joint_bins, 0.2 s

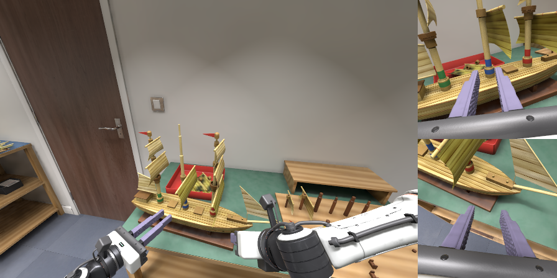R joints 95 50 -115 137 34 -72 -71, 455 -161 162, 63 8 -77, -7 -99 -16, 47. L joints 20 38 -44 94 -38 6 79, 587 83 141, 73 -67 -9, -68 -74 0, 30. Torso joints 390. Base. Camera 162 -14 624, 91 -14 -40, -15 -99 0

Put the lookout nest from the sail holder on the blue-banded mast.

114 151 111 131 81 131 127 94 128 128 128 128 128 128 128 59 128 128 128 128
